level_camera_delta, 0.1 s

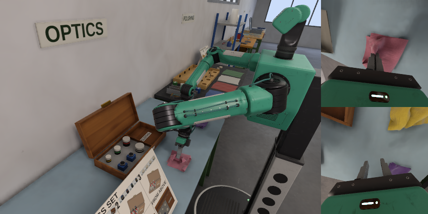R 203 712 1165, -1 100 0, -4 0 100, 36. L 152 782 843, -16 93 -32, 40 36 84, 2. Base. Camera 829, 3 48 88, 100 -6 0

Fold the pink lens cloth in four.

R500500500 L495515490499499501498 B500500500
